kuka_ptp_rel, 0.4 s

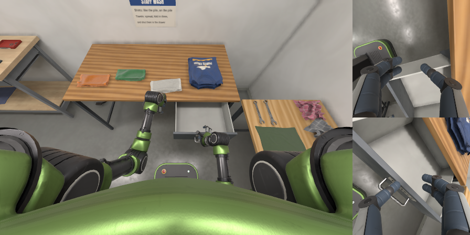R joints 2 -30 124 21 -85 25, 387 -192 862, 70 -2 -72, 58 -57 58, 45, tips 0 -32 145, 12 30 146, -12 31 146. L joints -13 7 101 6 -69 169, 560 104 900, 0 1 -100, 92 -39 -1, 38, tips 0 28 146, 12 -27 147, -12 -27 147. Torso joints 678. Base. Head 0 63. Camera 95 0 1663, 45 0 -89, 0 -100 0

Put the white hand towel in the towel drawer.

R: PTP_REL {A1 -0.71, A2 6.76, A3 -1.51, A4 7.07, A5 -4.02, A6 17.61}
R: GRIP(46.5)
L: PTP_REL {A1 0.33, A2 2.40, A3 -3.14, A4 0.37, A5 -0.17, A6 -0.25}
L: GRIP(39.8)
L: SET_thumb({thumb_x 0.0, thumb_y 1.6, thumb_z 0.0})
L: SET_index({index_x 0.0, index_y -1.5, index_z 0.0})
